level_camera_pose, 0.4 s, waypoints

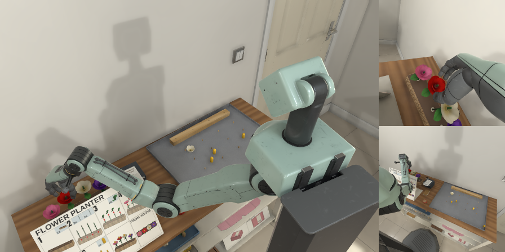R -508 1016 719, -1 100 0, -95 -1 31, 53, tips 19 20 149, 31 92 150, 9 92 150, -13 49 80. Base. Camera 1215, -1 67 74, 100 1 0
R373754430499600500405499531053t500500500i500500500m500500500r500500500 B500500500

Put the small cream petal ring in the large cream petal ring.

R373752430500600500405500531056t501498500i500502500m500502500r500500499 B500500499
